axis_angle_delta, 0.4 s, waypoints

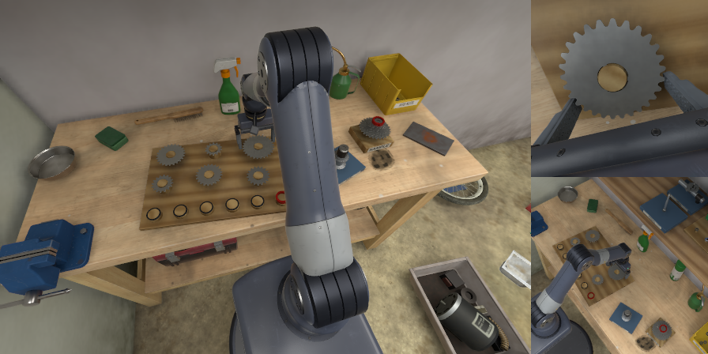R 584 -17 40, 1 1 -100, 3 100 1, 110. Camera 10 132 668, 55 -17 -82, -30 -95 0

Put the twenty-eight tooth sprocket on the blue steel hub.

position: 0.0 0.0 0.2; rotation: -0.04 0.97 -0.23 0.1; gripper: 9.8
